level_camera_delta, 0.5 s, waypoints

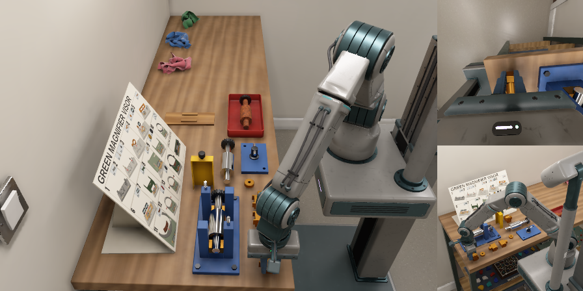R 108 792 479, 0 100 0, -100 0 5, 15. Base. Camera 1684, -1 65 76, 100 2 0

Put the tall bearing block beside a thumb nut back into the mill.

R499465501500499499485 B500500500
